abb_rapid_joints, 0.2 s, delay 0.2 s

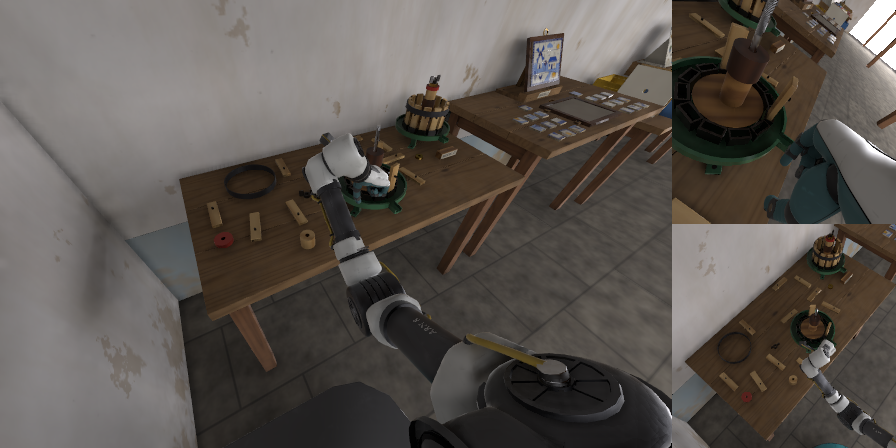R joints 43 6 80 -34 -103 68, 567 -379 153, 10 -2 -99, 14 -99 4, 23, tips 15 20 124, 15 73 126, 6 43 74, -10 40 66, -21 39 59. Torso joints 311. Base. Head -26 43. Camera 96 -40 632, 61 -32 -72, -44 -90 3
MoveAbsJ [42.9,5.8,80.4,-33.8,-103.0,67.5], vmax, fine, tool0;
g_MoveTo 23.0;
Set_thumb [15.0,20.5,124.5];
Set_index [15.0,73.4,125.6];
Set_middle [6.5,43.5,73.7];
Set_ring [-9.7,40.0,65.9];
Set_little [-21.5,39.1,59.4];
Set_torso [311.4];
Set_base [0.0,0.0,0.0];
Set_head [-25.9,43.0];

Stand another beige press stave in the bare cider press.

MoveAbsJ [38.3,-2.3,75.4,-40.8,-103.5,74.7], vmax, fine, tool0;
g_MoveTo 23.1;
Set_thumb [14.9,20.7,124.4];
Set_index [14.9,72.8,125.5];
Set_middle [6.4,43.7,73.4];
Set_ring [-9.8,40.7,65.1];
Set_little [-21.6,39.7,59.0];
Set_head [-25.9,43.1];
